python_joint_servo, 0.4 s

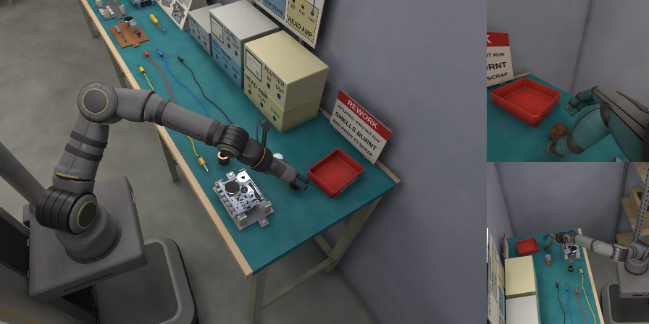R joints 128 -51 101 100 65 24 32, 620 -92 57, 56 17 -81, 36 -93 6, 54, tips 13 5 105, 18 72 105, 4 72 106. Torso joints 355. Base. Camera 312 -489 757, 22 56 -80, 93 -37 0
arm.servo_j([2.232, -0.894, 1.759, 1.747, 1.129, 0.419, 0.561])
arm.gripper.move(0.054)
arm.move_thumb(0.013, 0.005, 0.105)
arm.move_index(0.018, 0.072, 0.105)
arm.move_middle(0.004, 0.072, 0.106)
torso.move(0.355)
base.move(0.000, 0.000, 0.000)

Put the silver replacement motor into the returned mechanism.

arm.servo_j([1.946, -0.895, 1.578, 1.883, 1.061, 0.493, 0.711])
arm.gripper.move(0.056)
arm.move_middle(0.004, 0.073, 0.106)
